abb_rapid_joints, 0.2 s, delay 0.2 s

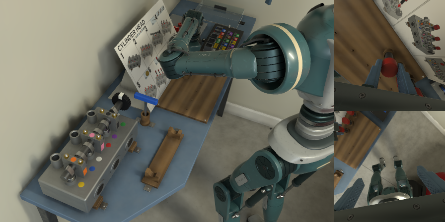R joints 120 32 -87 112 -59 97 -97, 342 -85 416, 0 0 -100, 0 -100 0, 110. L joints 58 28 -68 80 62 -90 -54, 514 155 81, 0 0 -100, 98 -19 0, 30. Torso joints 475. Base. Camera -415 815 942, 59 -37 -72, -47 -88 7
T_ROB_R: MoveAbsJ [119.9,32.3,-87.0,112.0,-59.2,97.3,-97.5], vmax, fine, tool0;
T_ROB_R: g_MoveTo 110.0;
T_ROB_L: MoveAbsJ [58.3,28.4,-68.1,80.3,61.9,-90.2,-54.3], vmax, fine, tool0;
T_ROB_L: g_MoveTo 30.4;
Set_torso [474.8];
Set_base [0.0,0.0,0.0];

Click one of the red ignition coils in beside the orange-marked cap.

T_ROB_R: MoveAbsJ [119.9,32.2,-87.0,112.1,-59.2,97.3,-97.4], vmax, fine, tool0;
T_ROB_L: MoveAbsJ [62.7,34.1,-63.8,89.0,67.3,-98.7,-52.8], vmax, fine, tool0;
T_ROB_L: g_MoveTo 0.0;
Set_base [0.0,-0.2,0.0];
